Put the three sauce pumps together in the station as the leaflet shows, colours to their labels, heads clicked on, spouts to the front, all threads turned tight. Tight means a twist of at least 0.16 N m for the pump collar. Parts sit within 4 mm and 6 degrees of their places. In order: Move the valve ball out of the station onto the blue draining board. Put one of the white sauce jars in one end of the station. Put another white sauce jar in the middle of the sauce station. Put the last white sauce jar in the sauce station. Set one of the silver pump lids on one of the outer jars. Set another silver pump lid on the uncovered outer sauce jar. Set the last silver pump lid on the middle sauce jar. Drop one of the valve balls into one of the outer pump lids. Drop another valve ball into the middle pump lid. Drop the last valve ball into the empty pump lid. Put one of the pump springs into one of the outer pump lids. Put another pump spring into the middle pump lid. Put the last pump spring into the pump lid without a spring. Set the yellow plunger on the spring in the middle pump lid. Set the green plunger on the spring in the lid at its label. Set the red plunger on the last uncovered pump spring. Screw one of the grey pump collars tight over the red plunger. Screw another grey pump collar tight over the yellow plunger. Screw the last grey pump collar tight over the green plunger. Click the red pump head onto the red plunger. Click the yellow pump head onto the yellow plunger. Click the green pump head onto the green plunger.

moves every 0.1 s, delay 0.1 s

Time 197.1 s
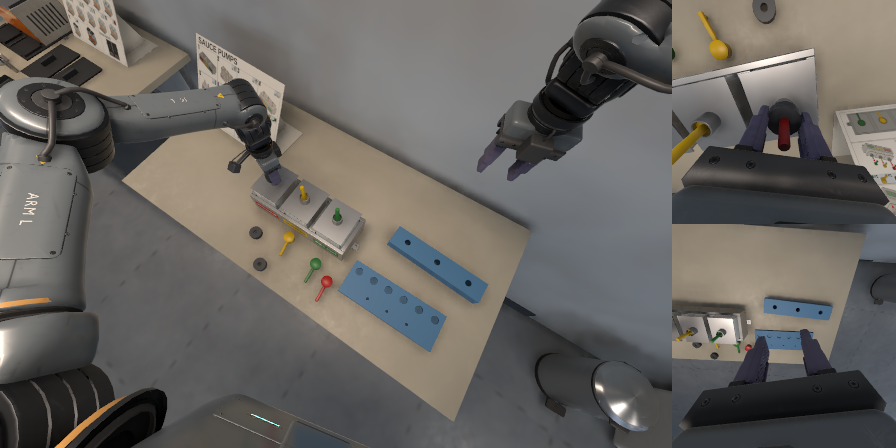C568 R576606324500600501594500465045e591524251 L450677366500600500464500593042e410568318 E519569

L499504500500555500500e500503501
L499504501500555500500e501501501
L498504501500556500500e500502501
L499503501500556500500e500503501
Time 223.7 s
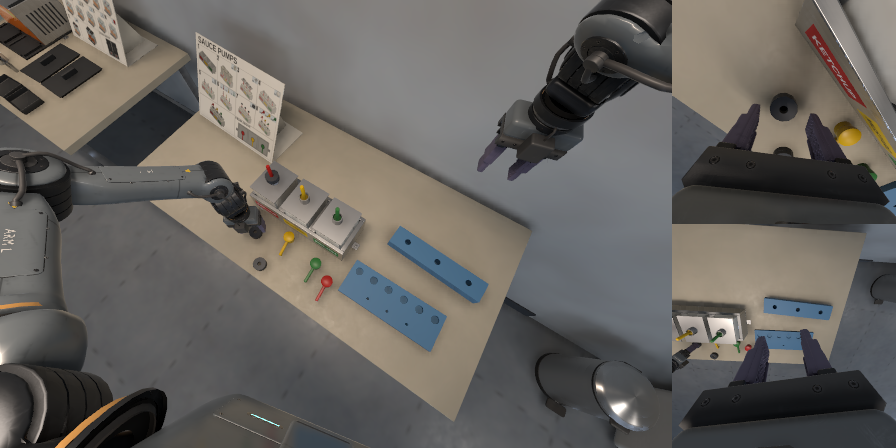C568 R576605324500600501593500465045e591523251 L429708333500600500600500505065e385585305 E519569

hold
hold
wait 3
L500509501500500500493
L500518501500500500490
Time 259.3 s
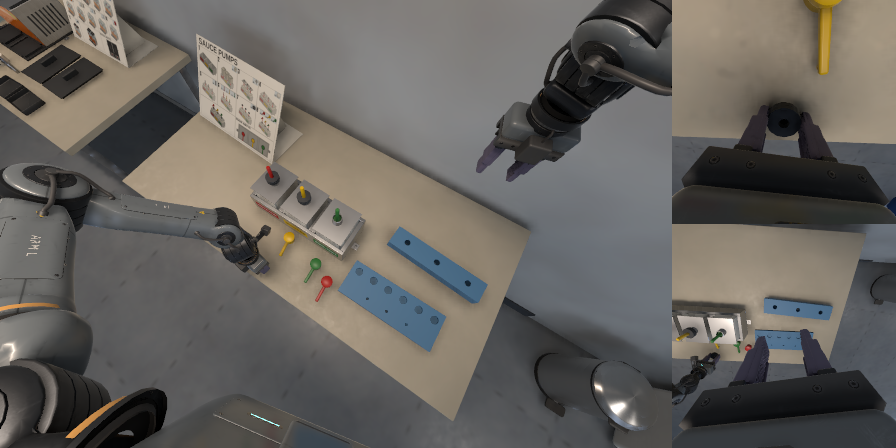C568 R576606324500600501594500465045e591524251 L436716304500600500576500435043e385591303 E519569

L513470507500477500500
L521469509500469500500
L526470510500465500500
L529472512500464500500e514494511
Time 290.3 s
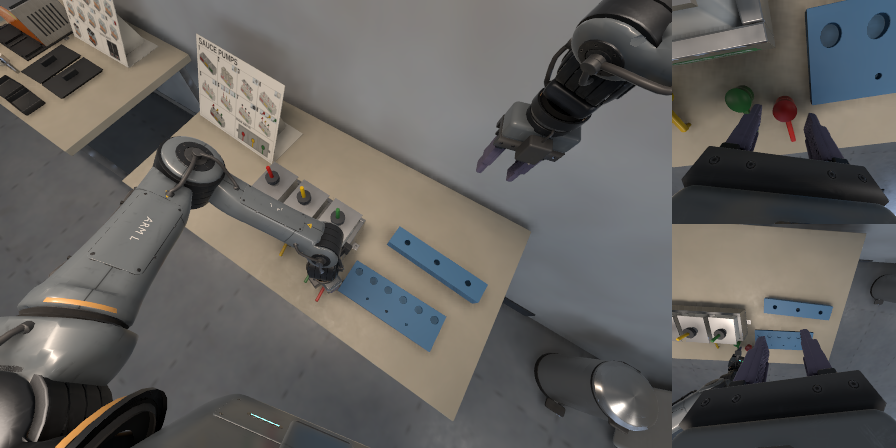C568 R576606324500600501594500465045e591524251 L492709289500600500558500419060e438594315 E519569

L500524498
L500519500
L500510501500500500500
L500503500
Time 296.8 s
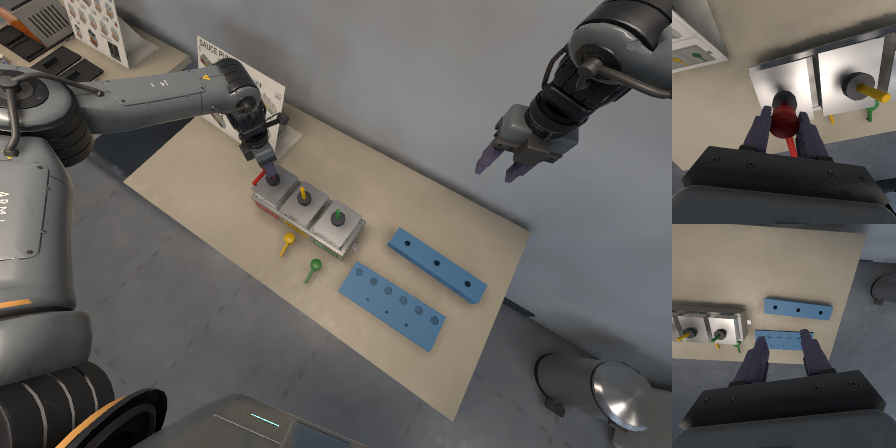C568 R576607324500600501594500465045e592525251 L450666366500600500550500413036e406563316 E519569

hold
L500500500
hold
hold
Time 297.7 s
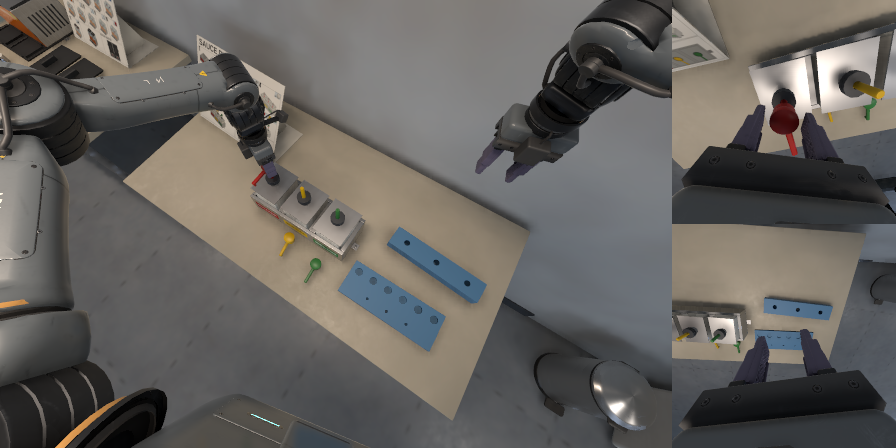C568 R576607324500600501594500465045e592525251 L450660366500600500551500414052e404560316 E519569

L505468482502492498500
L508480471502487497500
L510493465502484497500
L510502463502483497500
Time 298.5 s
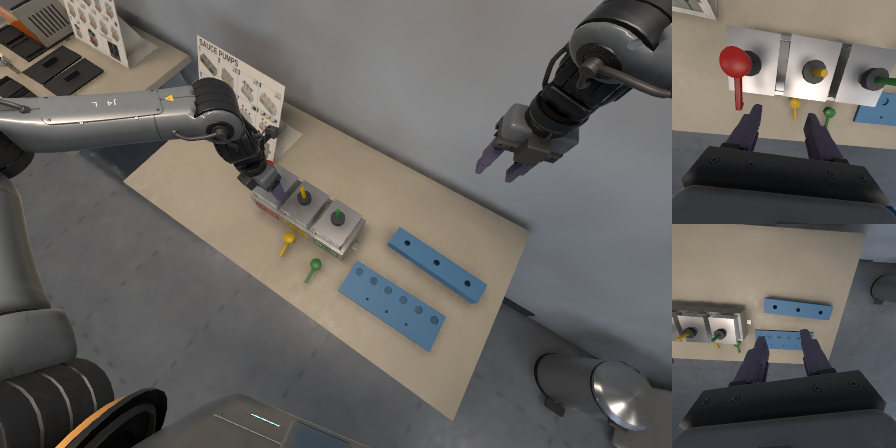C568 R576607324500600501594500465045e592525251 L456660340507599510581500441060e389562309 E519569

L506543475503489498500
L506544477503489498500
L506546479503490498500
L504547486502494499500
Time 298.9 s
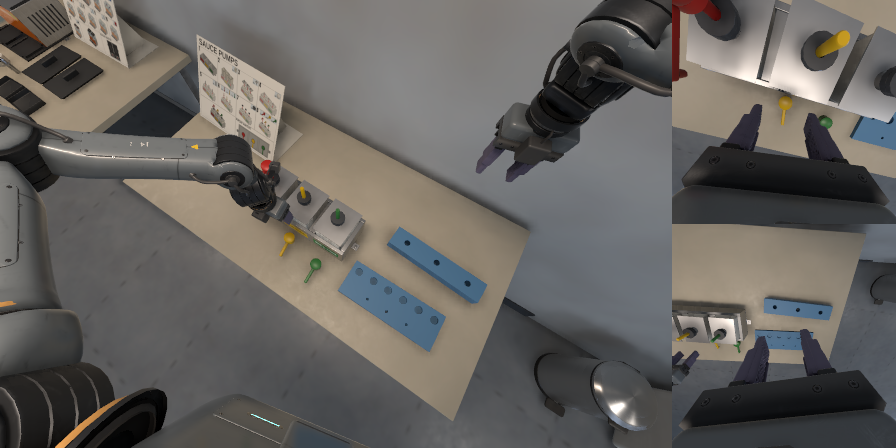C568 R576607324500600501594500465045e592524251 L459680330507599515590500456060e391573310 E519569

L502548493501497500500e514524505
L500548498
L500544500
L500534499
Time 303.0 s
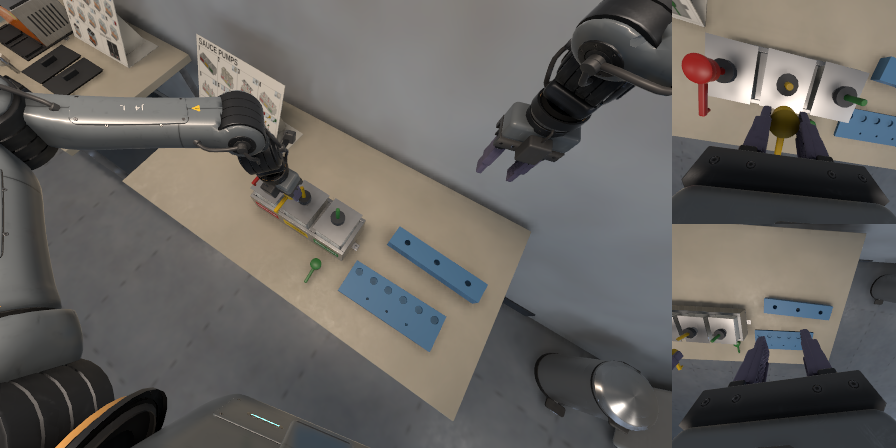C568 R576607324500600501594500465045e591524251 L471654343510598515583500444036e398560314 E519569

L507497508
L502499502
L500500500
hold
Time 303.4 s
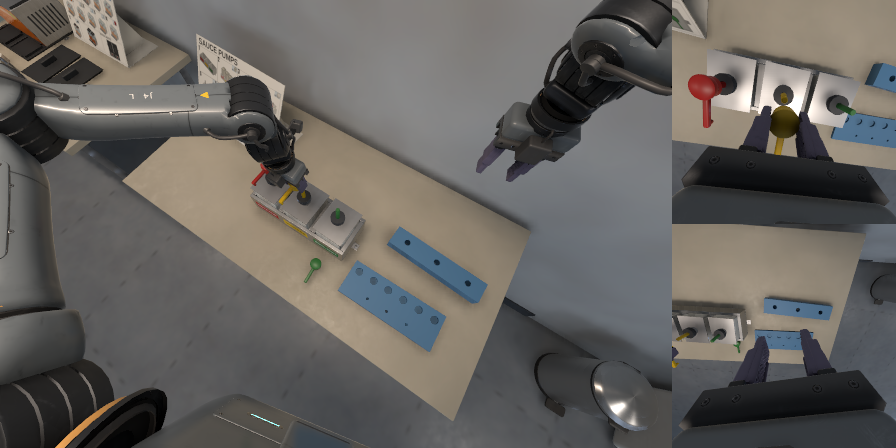C568 R576607324500600501594500465045e591524251 L473653345510598515583500444036e401559314 E519569

hold
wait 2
L503502505
L506504509
L506504509
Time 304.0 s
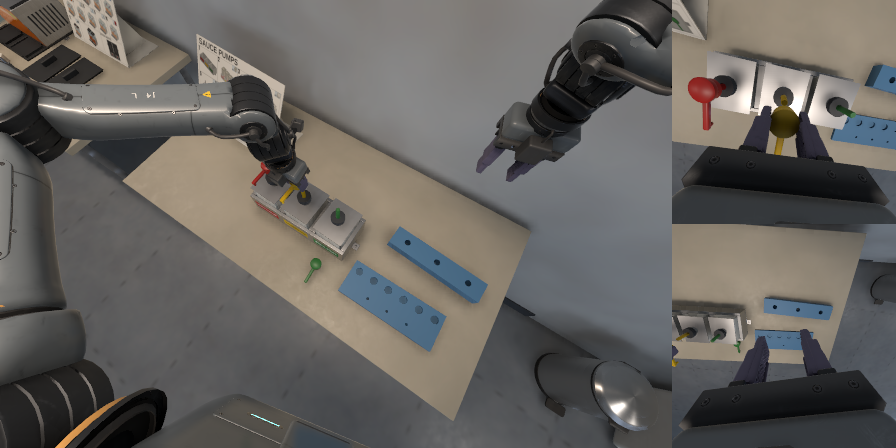C568 R576607324500600501594500465045e591524251 L475654347510598515583500444036e402560315 E519569

L504504506
L502506503
L501510501
L500514501e505504502
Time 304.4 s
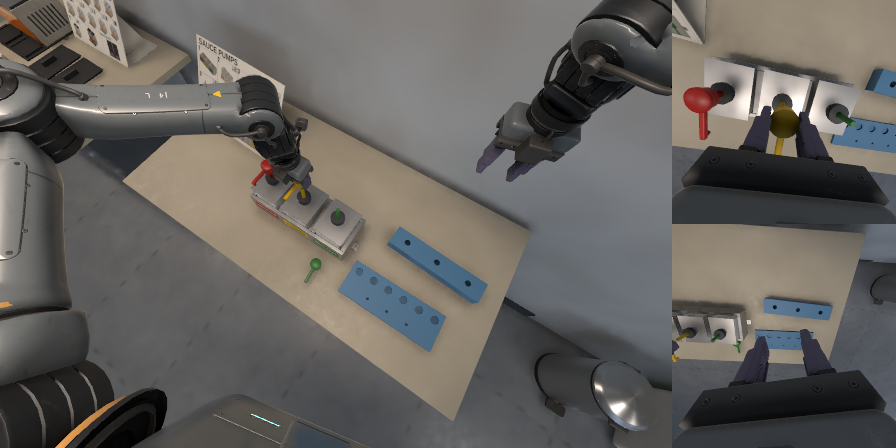C568 R576607324500600501594500465045e591524251 L476657349510598514583500443036e404561316 E519569

L499517500
L500516500
L500512499
L500506500
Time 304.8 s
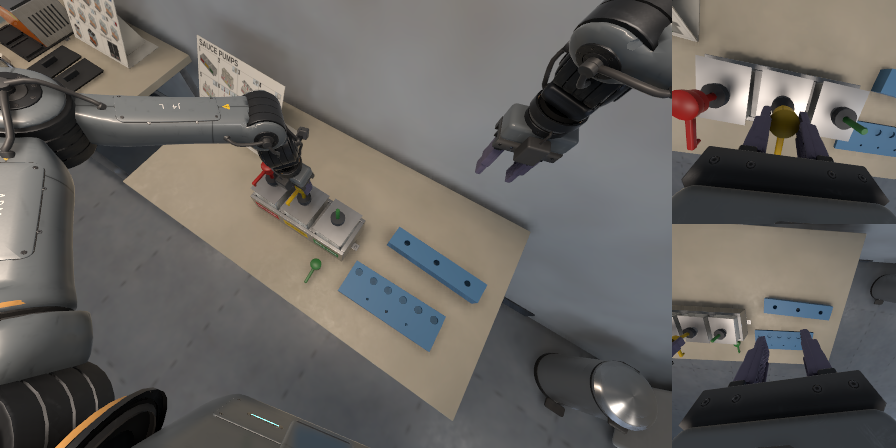C568 R576607324500600501594500465045e592525251 L476664349510598515583500444036e406564316 E519569

hold
hold
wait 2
L500507500
L500510500
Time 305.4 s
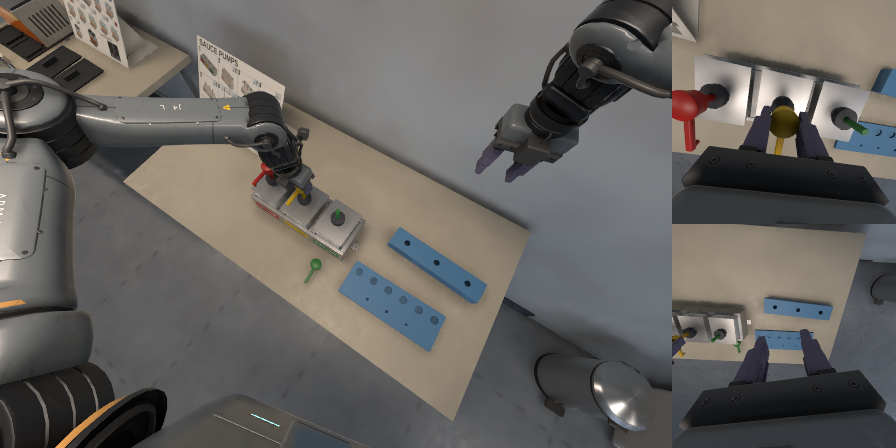C568 R576607324500600501594500465045e592525251 L476664349510598514583500444036e406565316 E519569

L500512500
L500514500
L500516499
L499518499
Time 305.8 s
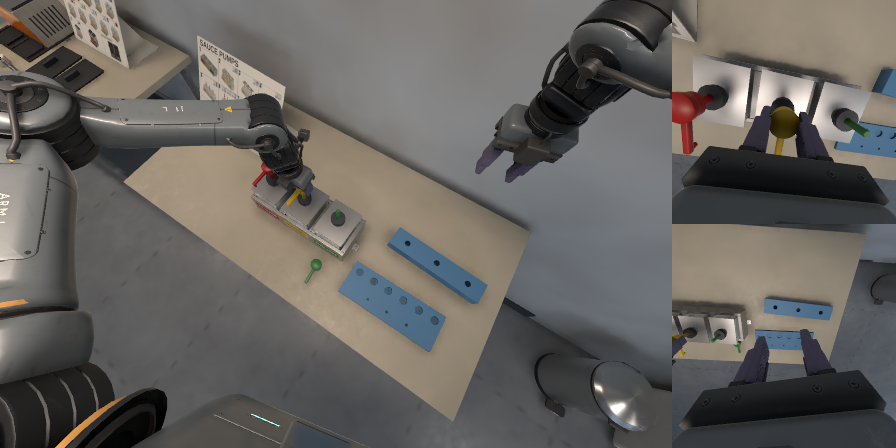C568 R575607324500600501594500465045e592525251 L476665349511598515582500443036e406565316 E519569

L499517498
hold
hold
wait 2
L499508498
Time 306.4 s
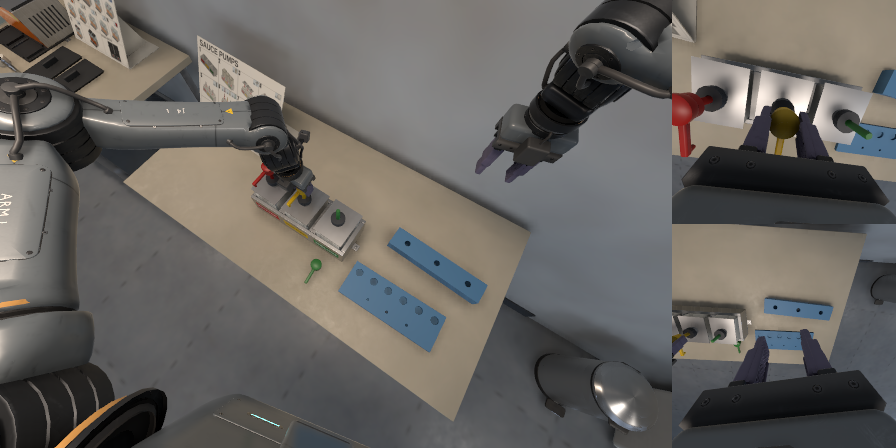C568 R575607324500600501594500465045e592525251 L476666349511598515582500443036e406566316 E519569

L499502498499500501516
L499501498
hold
hold
hold
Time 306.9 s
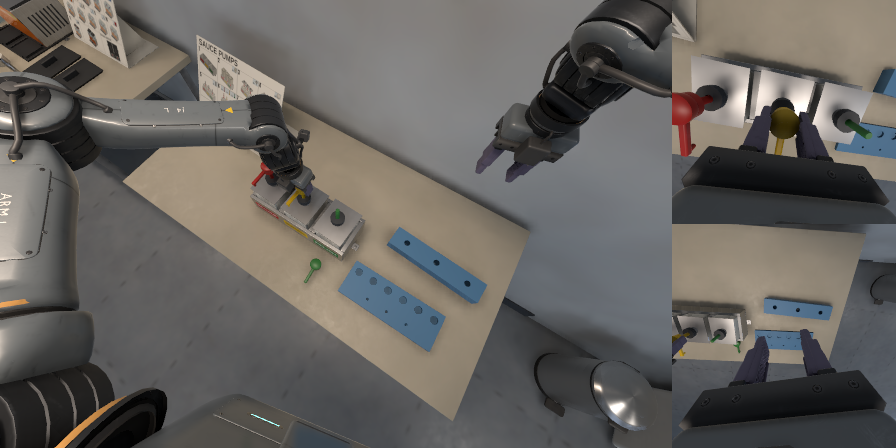C568 R576607324500600501594500465045e592525251 L476666349510598515582500443036e406566317 E519569

hold
hold
L500500500500500500500
hold
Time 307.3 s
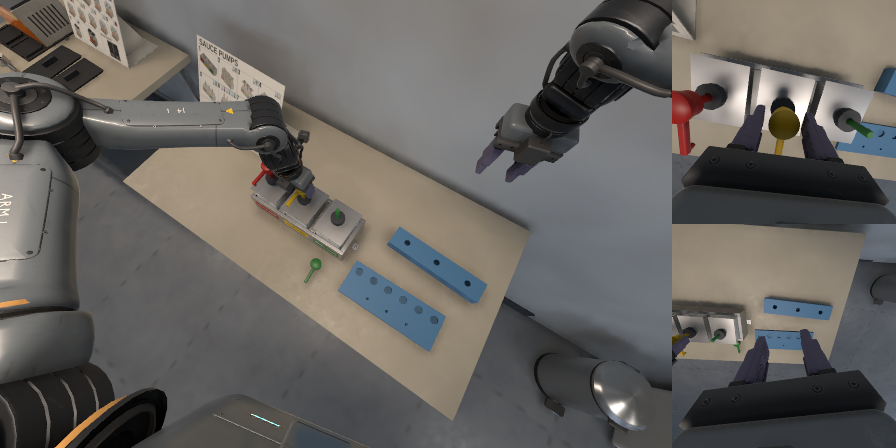C568 R576607324500600501594500465045e592525251 L476666349510598515582500443052e406566317 E519569

hold
hold
L500487500
L500473499500498500508
L500470495499488500500
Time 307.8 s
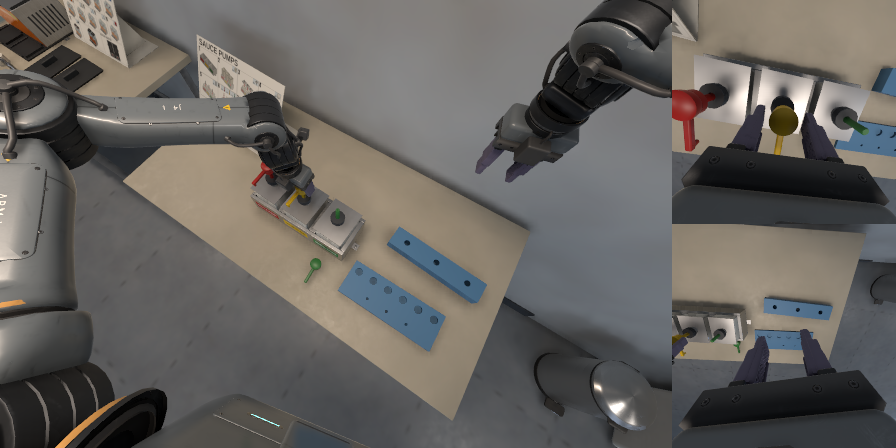C568 R576607324500600501594500465045e592525251 L476660349510598515583500444052e405563316 E519569

L501476487498478501500e504487500
L502486483498470501500e510492502
L502496481499465501500e510499503
L503503480499463500500e516497504
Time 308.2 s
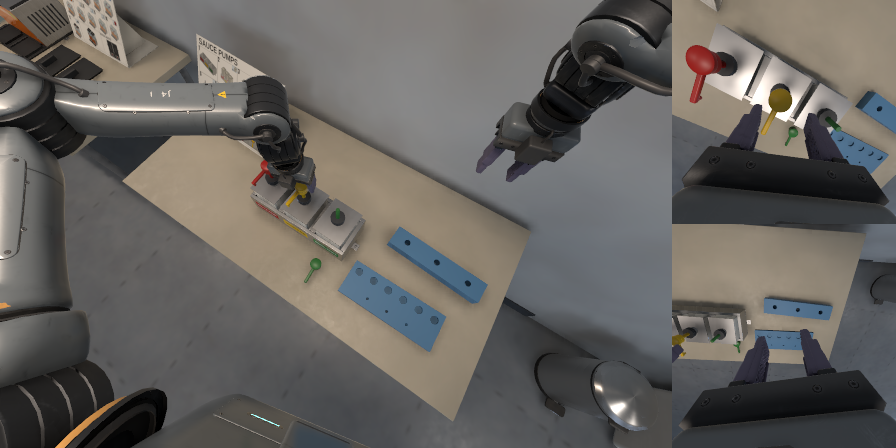C568 R576606324500600501594500465045e591524251 L476652342503599515599500484060e407559317 E519569

L503506479498463500500e517495504
L502508479498463500500e519494504
L502509479498462500500e516496503
L503511480499462499500e515501503
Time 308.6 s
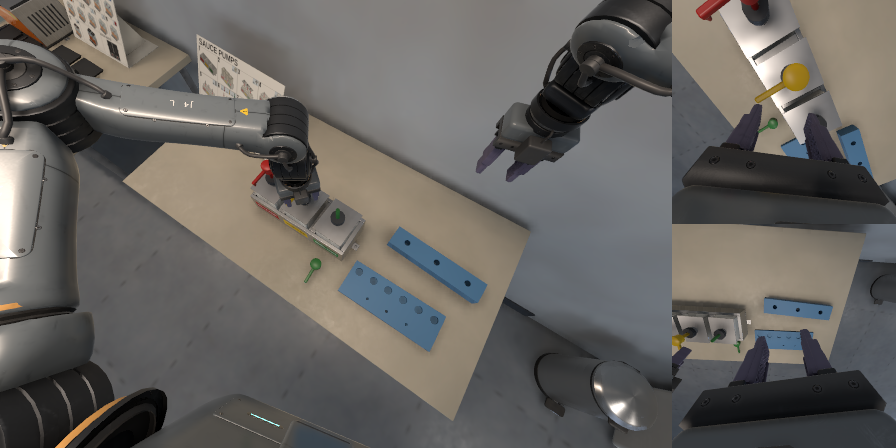C568 R576607324500600501594500465045e591524251 L477656333495599512592500540060e415557318 E519569

L503513479499463499500e514502503
L503515478499463499500e512505503
L503517479498463499500e510513502
L503518478498463499500e506519502
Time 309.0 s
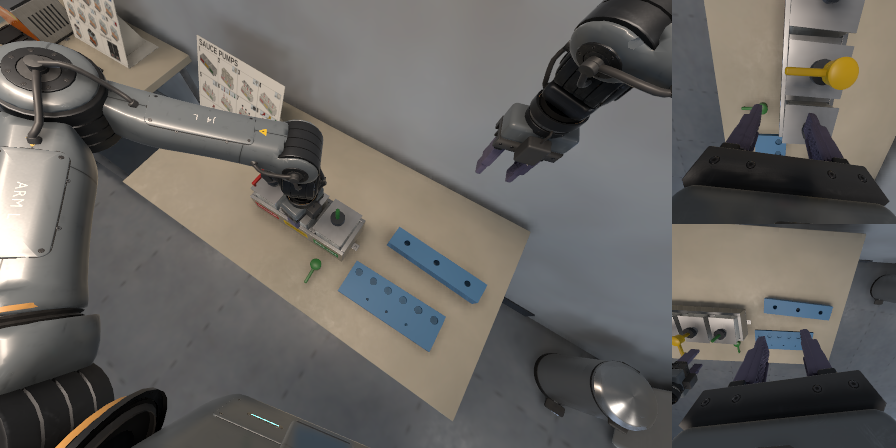C568 R576606324500600501594500465045e591524251 L478662323491599506556500583060e420560319 E519569

L504519479499462498500e502519502
L505521480500462498500
L504524479500463498500
L504529479500463498500
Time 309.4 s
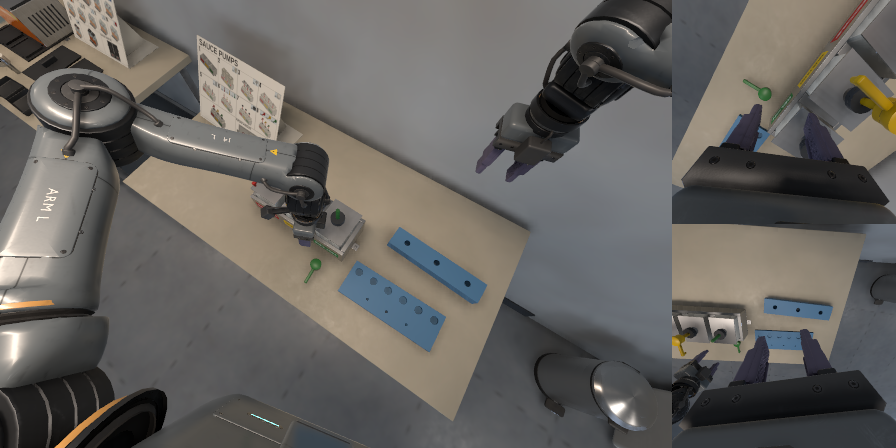C568 R576607324500600501594500465045e592525251 L480672314492600500501500600060e421570320 E519569

L504534480500464497500
L504541482501467497500e500531497
L503546485502471497500e500537494
L503548489502480497500
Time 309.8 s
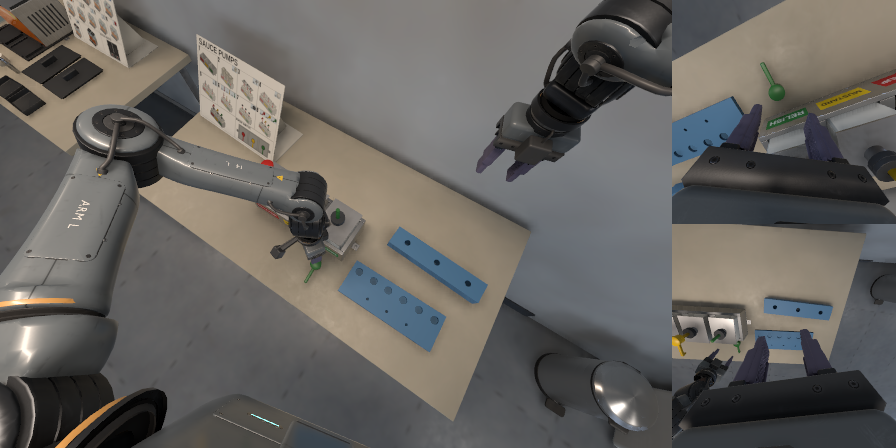C568 R576606324500600500594500465045e591524251 L482689306496600498452500588060e421584318 E519569

L502547494501488497500
L501538498501495498500
L500525500501499498500
L500512500
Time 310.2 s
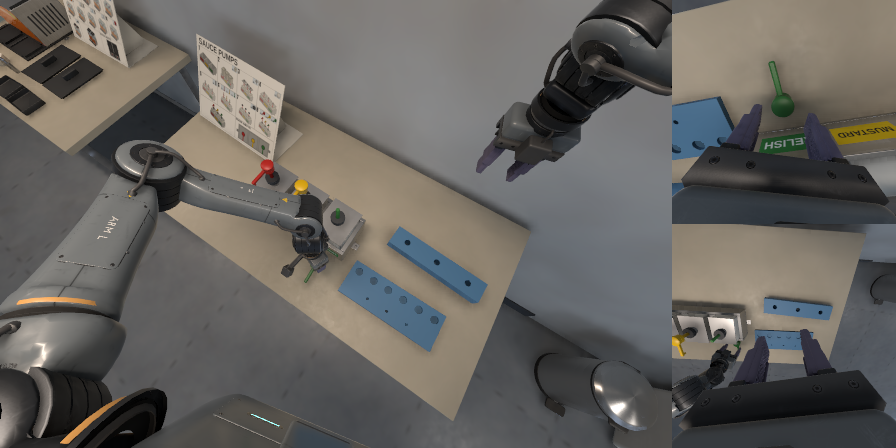C568 R576607324500600501594500465045e591524251 L482706304499600499443500582060e422596315 E519569

hold
L500500500
hold
L500500500
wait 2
L500511499501500500493
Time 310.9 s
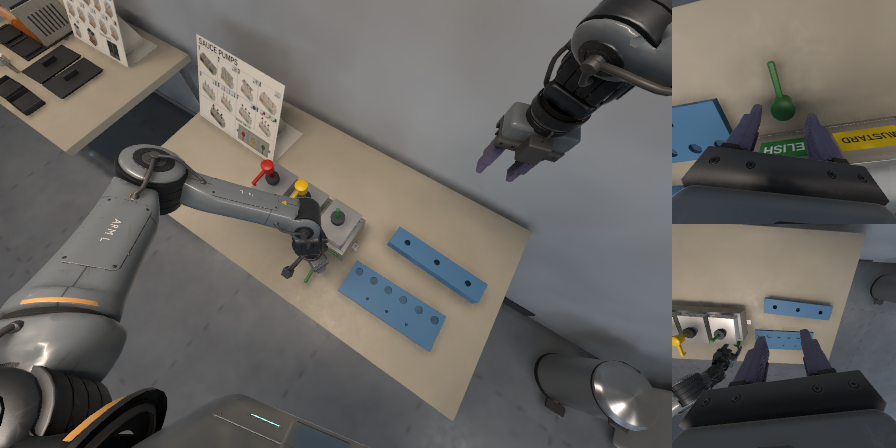C568 R576607324500600501594500465045e591524251 L482707304500600500443500582060e421596315 E519569

L501522499501501500490
L501524498
L500520500e508509497
L500511501
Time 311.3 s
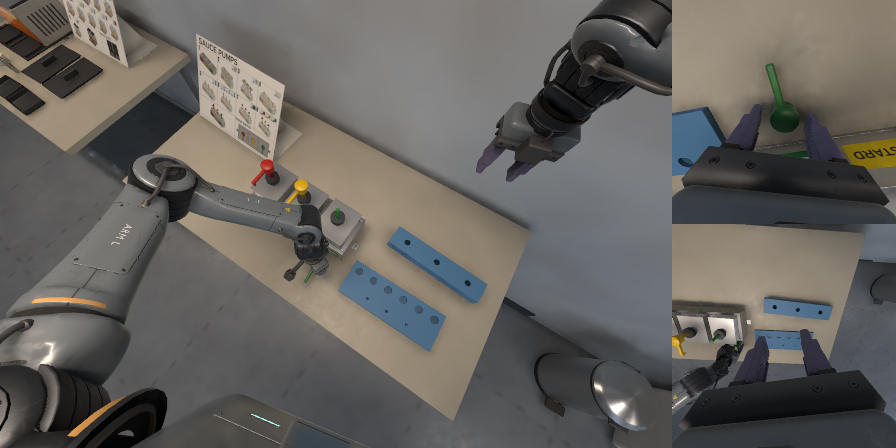C568 R576607324500600501594500465045e591524251 L482716304500600500444500583051e424601313 E519569

L501503500
hold
L499500500500500500476
hold
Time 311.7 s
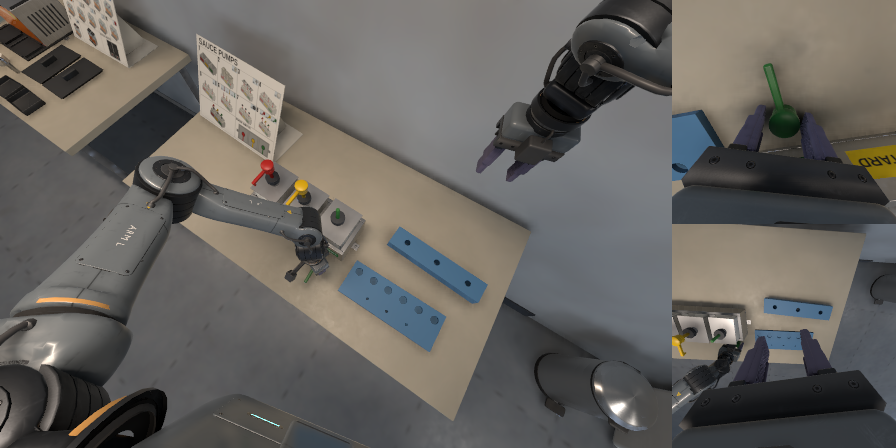C568 R576607324500600501594500465045e591524251 L482717304500600500444500583037e425602313 E519569

hold
hold
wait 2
L500486500
L501471501
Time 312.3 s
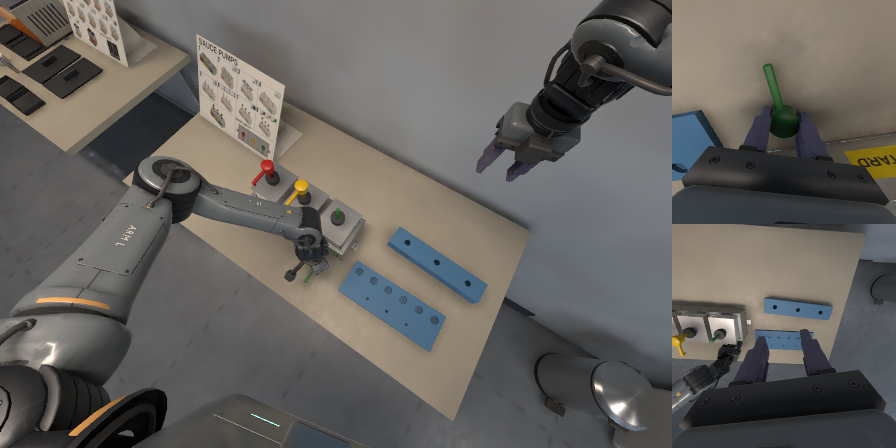C568 R576607324500600501594500465045e591524251 L482715304500600500444500583036e424600313 E519569

L502460503
L504454504499501500500e496473509
L507450507
L508450510500501501500
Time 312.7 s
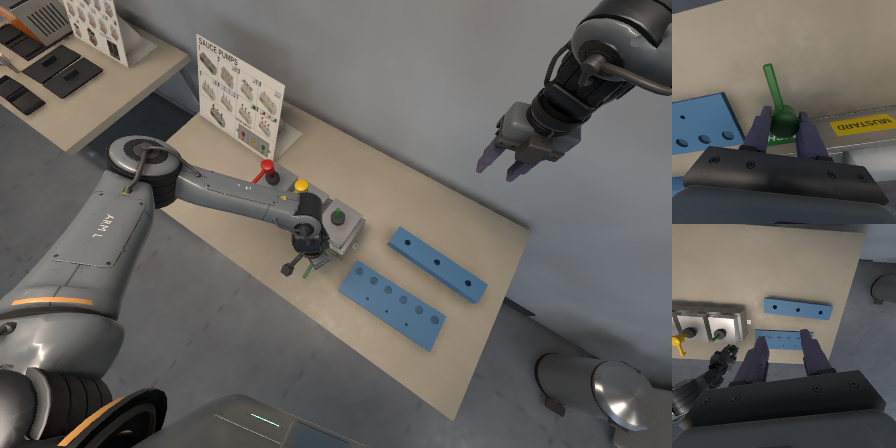C568 R576606324500600501594500465045e591524251 L484695306501600500445500583036e421589317 E519569

L511452512500502501500
L514454515
L516455517e510471505
L518457519500501500500e514461505
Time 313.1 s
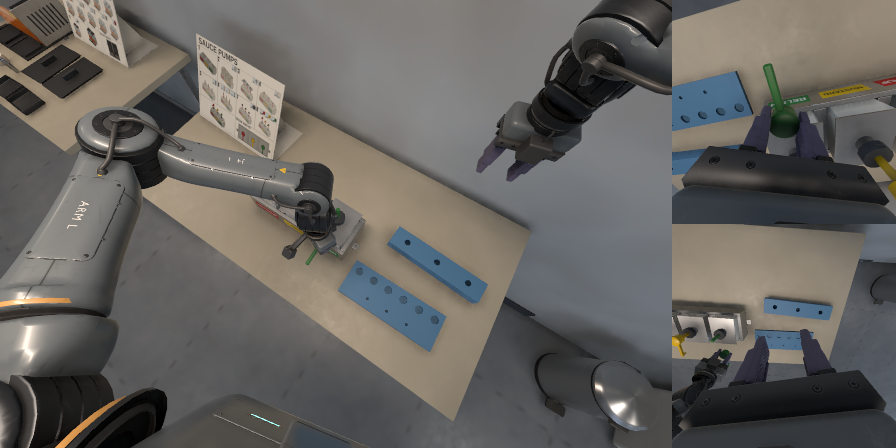C568 R576607324500600501594500465045e591524251 L490674312500600500446500584036e423577319 E519569

Re500500499 L520458522500502500500e519456504
L521461523e520458501
L523465525499501500500e524460498
L523471525e523470497
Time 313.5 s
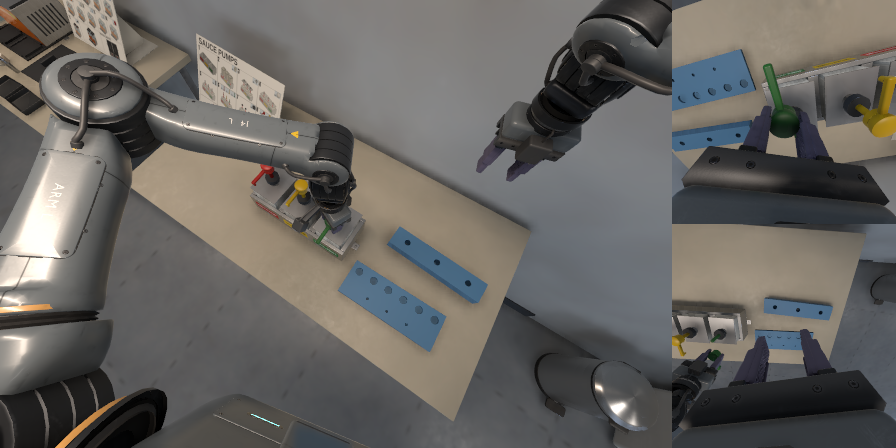C568 R576606324500600501594500465045e591524251 L499657322500600500448500585036e432559320 E519569

L519485521500501500500
L512499514
L506503507
L502501502
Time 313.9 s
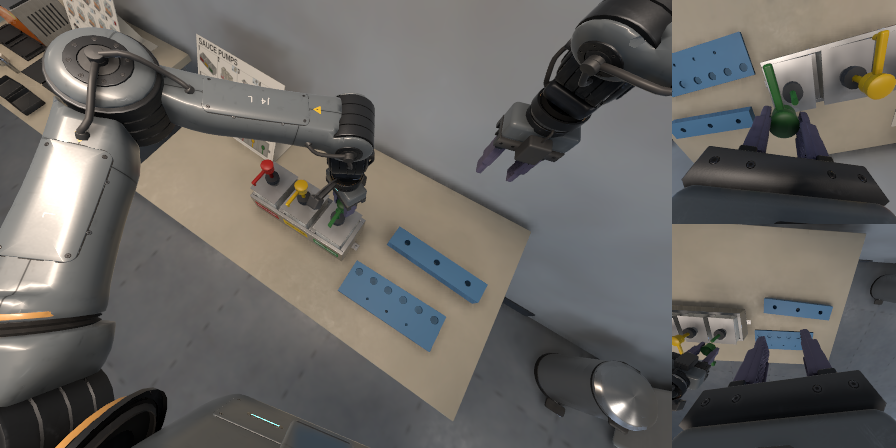C568 R576607324500600501594500465045e591524251 L506654328500600499449500586036e439556319 E519569

hold
hold
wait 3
L494502502
L489504505
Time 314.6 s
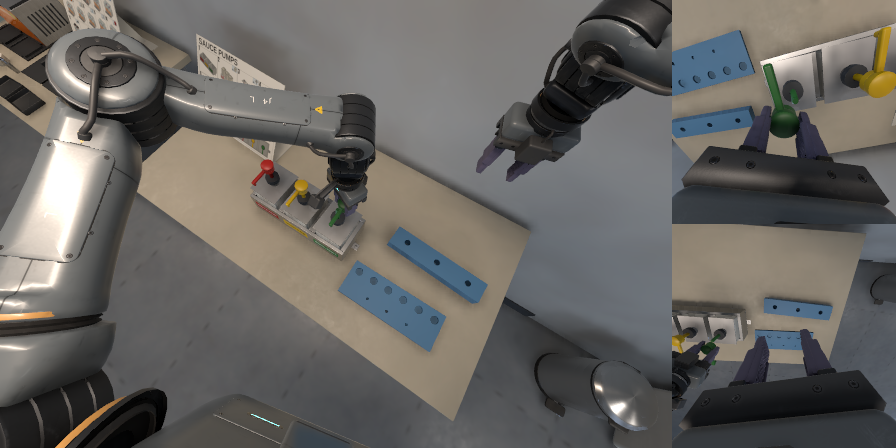C568 R576607324500600501594500465045e591524251 L505654329500600500449500586036e438556319 E519569

L489504505501500500500
L492504503
L496506502
L498509501
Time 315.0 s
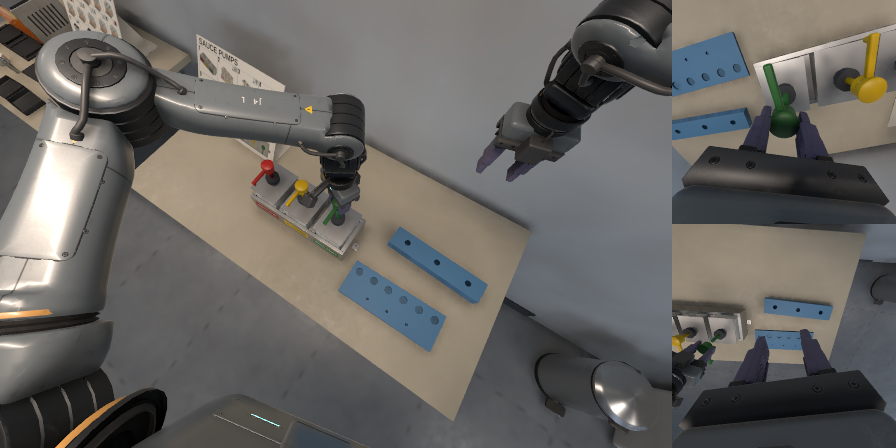C568 R576607324500600501594500465045e591524251 L501656330500600500449500586036e435557319 E519569

L500514500
L501517500
L501515500
L500511500
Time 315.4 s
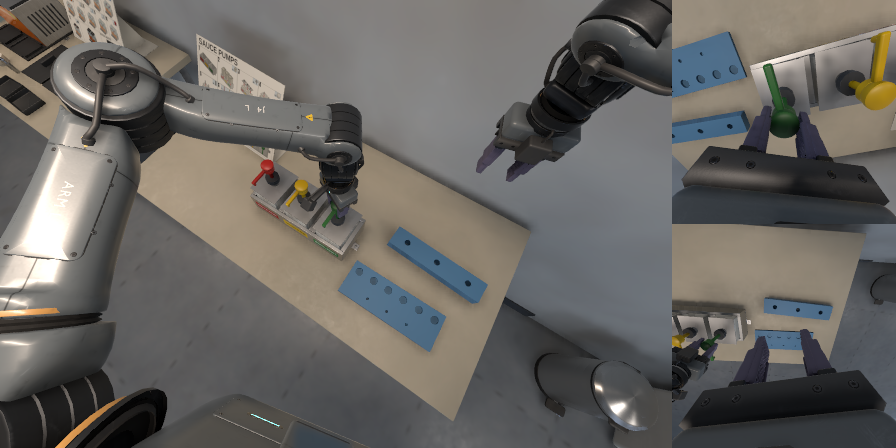C568 R576607324500600501594500465045e591524251 L501662331500600500449500586036e436561320 E519569

L499506500
hold
hold
hold
hold
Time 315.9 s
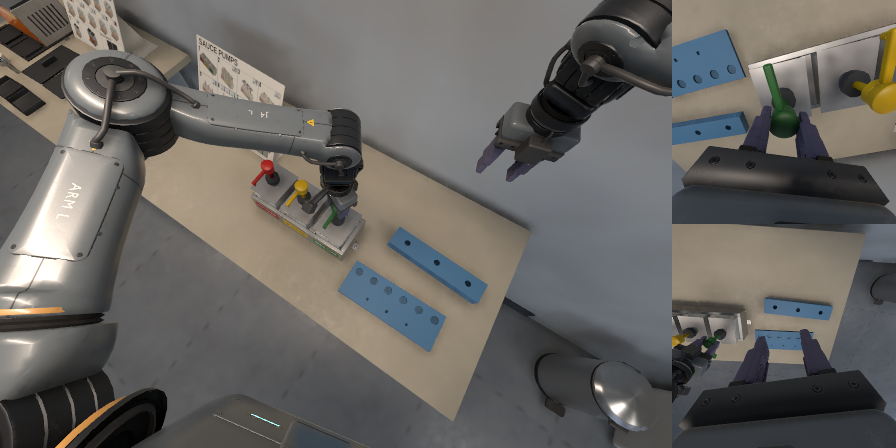C568 R576607324500600501594500465045e591524251 L501663331500600501449499586036e436562320 E519569

L499507499
L499510499
L499511499e503503500
L499513498
L499516498
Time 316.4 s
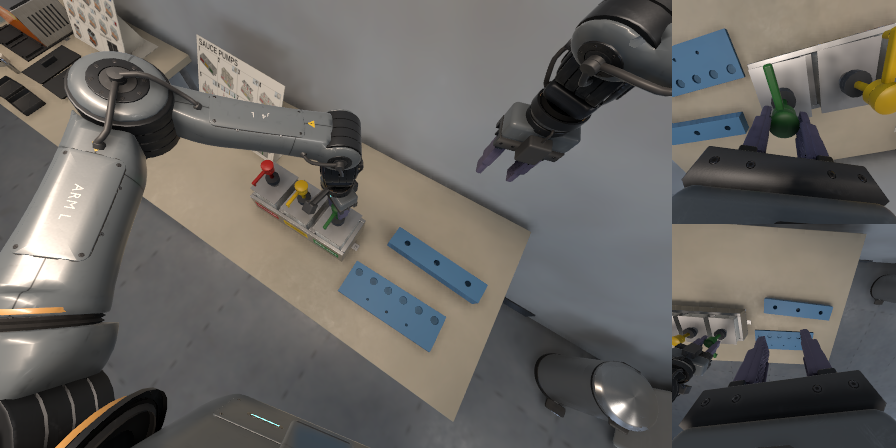C568 R576607324500600501594500465045e591524251 L501665331500600500449500586036e437562320 E519569

L499517498
L499514498
L498514498
hold
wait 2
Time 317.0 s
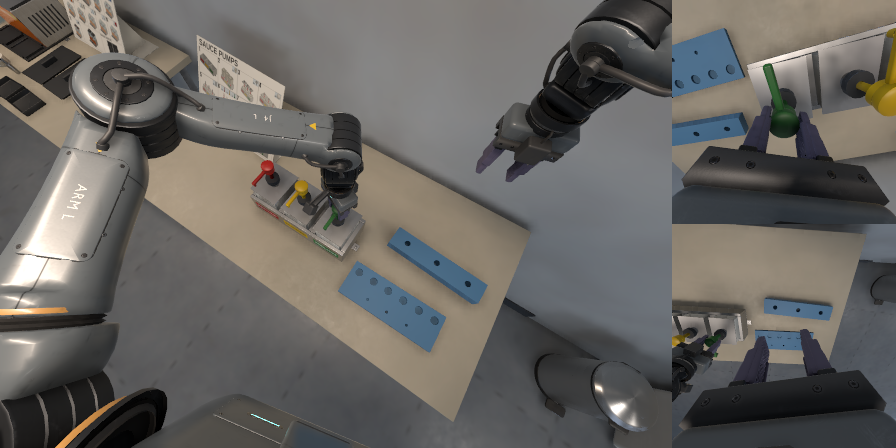C568 R576607324500600501594500465045e592524251 L501666331500600500449500586036e437563320 E519569

L498507498
L498501498500500500516
L499500499
hold
L500500500
